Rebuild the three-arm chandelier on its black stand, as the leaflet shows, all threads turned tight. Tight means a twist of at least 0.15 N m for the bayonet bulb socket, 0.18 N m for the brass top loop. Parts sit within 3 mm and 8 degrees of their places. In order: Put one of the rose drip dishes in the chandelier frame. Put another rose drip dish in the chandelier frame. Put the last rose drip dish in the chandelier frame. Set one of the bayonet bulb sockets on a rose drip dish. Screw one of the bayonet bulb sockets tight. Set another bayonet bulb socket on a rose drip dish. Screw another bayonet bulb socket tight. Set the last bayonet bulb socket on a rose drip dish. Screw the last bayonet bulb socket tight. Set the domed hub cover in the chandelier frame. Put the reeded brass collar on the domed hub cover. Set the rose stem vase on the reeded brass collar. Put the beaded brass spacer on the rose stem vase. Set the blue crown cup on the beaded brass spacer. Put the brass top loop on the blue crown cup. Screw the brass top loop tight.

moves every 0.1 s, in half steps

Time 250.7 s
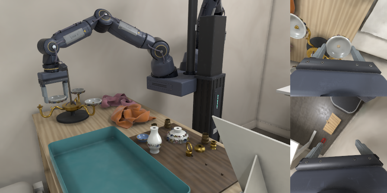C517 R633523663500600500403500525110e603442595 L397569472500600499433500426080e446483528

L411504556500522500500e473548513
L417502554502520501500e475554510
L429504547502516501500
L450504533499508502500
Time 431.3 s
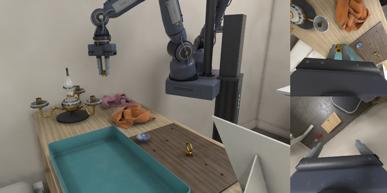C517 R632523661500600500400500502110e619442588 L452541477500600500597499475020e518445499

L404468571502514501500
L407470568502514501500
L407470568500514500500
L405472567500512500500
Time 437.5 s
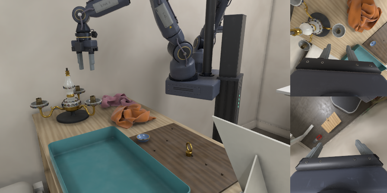C517 R632523661500600500400500502110e619443588 L435539486499600500592501460051e506451499

L591544432
L591544432498500499504
L592544434
L589542434500502500505
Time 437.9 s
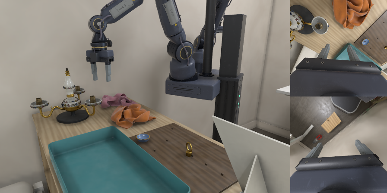C517 R632523661500600500400500502110e619443588 L454549471500600500592500460059e515447497

L589542434
L591544432498500499504
L591544432498500499500
L589544434500502500505
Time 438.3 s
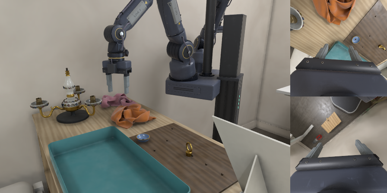C517 R632523661500600500400500502110e619443588 L474559457500600500591500459068e517447495

L588548435
L583556439
L568566450e487530453
L551574464e484538447
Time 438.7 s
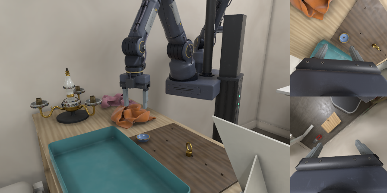C517 R632523661500600500400500502110e619442588 L491572444499600500591501458073e515452487

L531580479e478544448
L515580489498500499503e477548452
L507568495e480542462
L503548500
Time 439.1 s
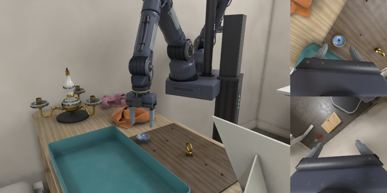C517 R632523661500600500400500502110e619443588 L496588440500600500591500459073e511462476

L502522501
hold
L500498503
hold
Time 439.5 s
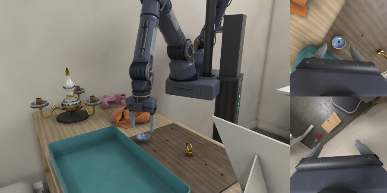C517 R632523661500600500400500502110e619443588 L496592440500600500591500458076e510464475

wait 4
L499500502
hold
hold
hold
L502510501
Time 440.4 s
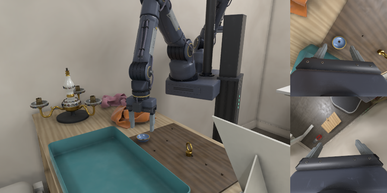C517 R632523661500600500400500502110e619443588 L496592440500600500591500458076e510464475

L503524503
L502536501
L502540501
L502536501
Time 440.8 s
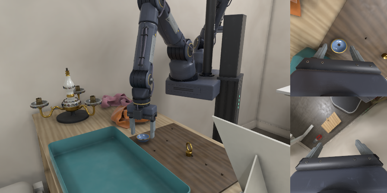C517 R632523661500600500400500502110e619443588 L496600441500600500591500459076e508469471

L500526503
L499514502
hold
hold
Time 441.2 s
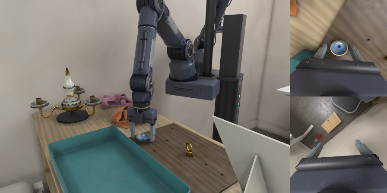C517 R632523661500600500400500502110e619443588 L496603440500600500591500459076e507472469

L500498503499500502460
L500498503500500500460
L502498501500500500460
hold
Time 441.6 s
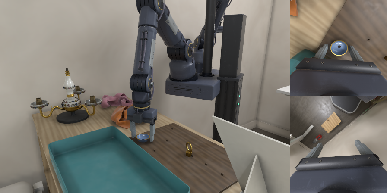C517 R632523661500600500400500502110e619443588 L496603441500600500591500458065e507472469

L502498501500500500460
L500498503500500500460
L499500502500500500490
L500500500500500500490
L500500500500500500490
hold
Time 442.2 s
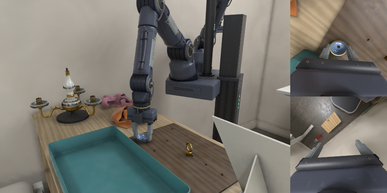C517 R632523661500600500400500502110e619443588 L496603441500600500591500459052e507472469

hold
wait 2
L502478501
L502452501
L500424503
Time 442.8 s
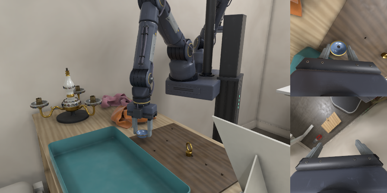C517 R632523661500600500400500502110e619443588 L496596440500600500591500459052e508468472

L499406504
L495398506
L483396514
L464406530
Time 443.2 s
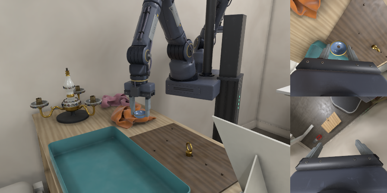C517 R632523661500600500400500502110e619443588 L493575443500600500591500459052e514455483

L444416545
L428430555
L417444561
L412450565
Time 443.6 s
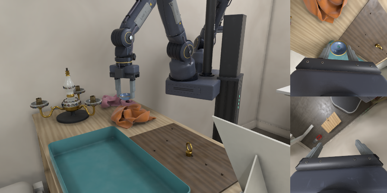C517 R632523661500600500400500502110e619443588 L477560455500600500591500459052e517448494

L411452566
L414452566
L412450567
L414450566
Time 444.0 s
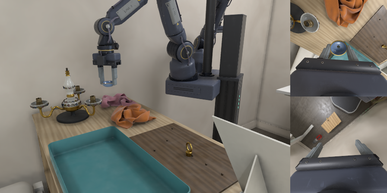C517 R632523661500600500400500502110e619443588 L458550468500600500591500459052e516447497

L415452564
L414452566
L412450567e465514502
L412450567e459518502
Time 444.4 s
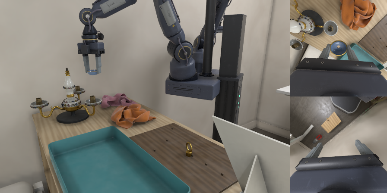C517 R632523661500600500400500502110e619442588 L439539482500600500591500459052e510449498

L412454565
L409462568
L407468571
L408480572
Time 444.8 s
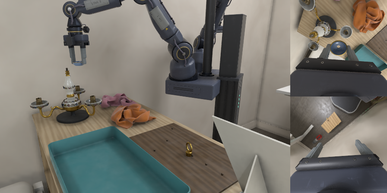C517 R632523661500600500400500502110e619442588 L419531497500600500591500459052e497455501

L407490571
L416496563
L429502553
L457512532
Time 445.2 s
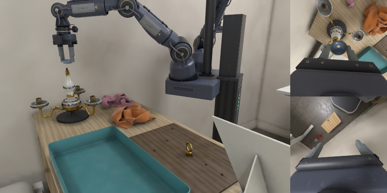C517 R632523661500600500400500502110e619442588 L402532509501600500591499459052e481468509

L482520516
L496514505
hold
hold
hold
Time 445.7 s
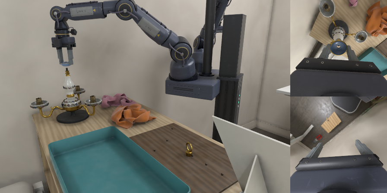C517 R632523661500600500400500502110e619442588 L400534510500600500591500459052e479471510

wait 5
L504498498
hold
hold
hold
L502504501
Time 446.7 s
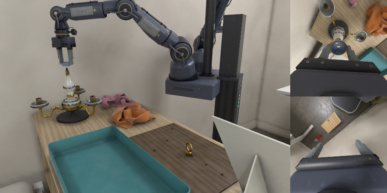C517 R632523661500600500400500502110e619442588 L401534510500600500591500459052e479470510

L502510501
L503512500
L501508498
L500506500
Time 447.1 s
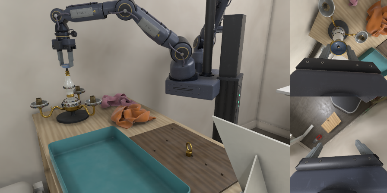C517 R632523661500600500400500502110e619442588 L401537510500600500591500459052e479471510

L502506501
L503504500
hold
hold
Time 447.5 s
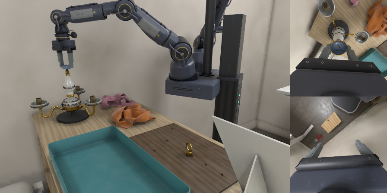C517 R632523661500600500400500502110e619442588 L400538510500600500591500459052e478471510

hold
L503502500
L503508500
L503510500
L503508500
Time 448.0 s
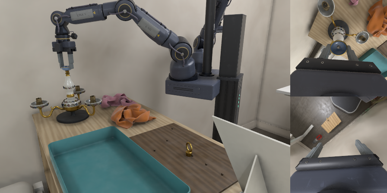C517 R632523661500600500400500502110e619442588 L400540510500600500591500458052e478471510

L503504500
hold
hold
L503498500500500500521
hold
